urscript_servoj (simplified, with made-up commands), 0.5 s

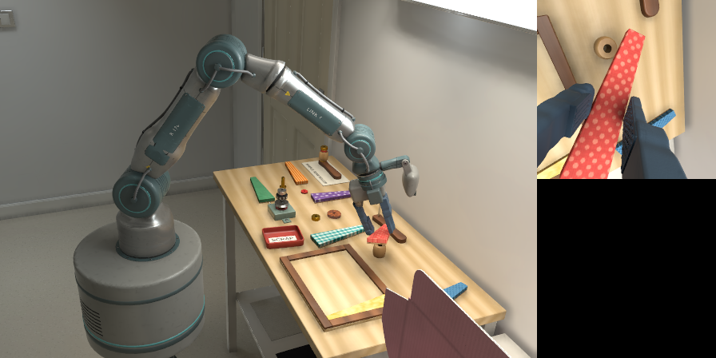R joints 50 27 98 2 32 94, 447 -493 129, 25 -28 -93, 52 -77 37, 36. Torso joints 137. Base. Camera -595 -1108 844, 63 64 -45, 72 -70 1
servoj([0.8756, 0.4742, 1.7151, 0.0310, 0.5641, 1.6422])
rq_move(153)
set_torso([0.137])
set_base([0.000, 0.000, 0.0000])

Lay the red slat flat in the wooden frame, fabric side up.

servoj([0.8712, 0.3691, 1.8685, 0.0592, 0.5189, 0.8551])
rq_move(170)
set_base([0.000, 0.000, -0.0001])
